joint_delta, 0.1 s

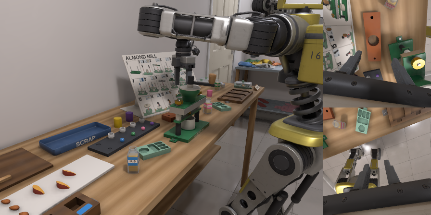R joints 113 48 -85 133 -64 95 73, 282 -146 1091, 0 0 -100, 24 -97 0, 34. L joints 101 46 -103 111 -85 83 -32, 408 174 973, -1 1 -100, -99 12 1, 72. Torso joints 426. Base. Camera -354 849 1193, 76 -57 -31, -59 -80 0

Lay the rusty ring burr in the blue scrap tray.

R500501500500500500500500 L441449479460447446608506 B500500500
